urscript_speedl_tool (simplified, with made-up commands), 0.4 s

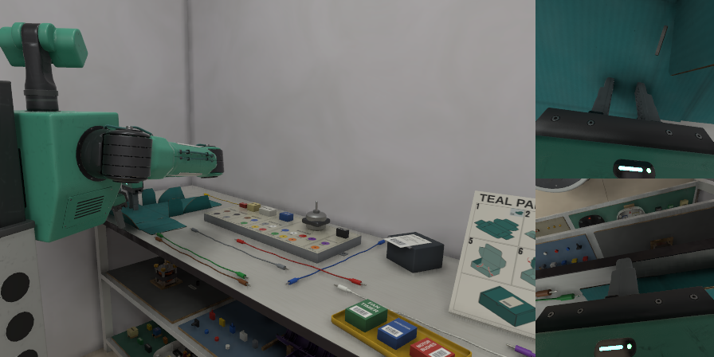R -529 444 1359, 17 97 16, -69 0 73, 0. L -586 459 1659, 0 100 1, -69 0 73, 32. Base. Camera 1254, 0 19 98, 100 -1 0

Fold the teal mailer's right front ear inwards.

right: speedl(in_tool([-0.104, -0.010, 0.032, 0.00, -0.17, 0.00]), a=5)
right: rq_move(255)
left: speedl(in_tool([0.000, 0.000, 0.000, 0.00, 0.00, 0.00]), a=5)
left: rq_move(181)
set_base([0.000, 0.000, 0.000])
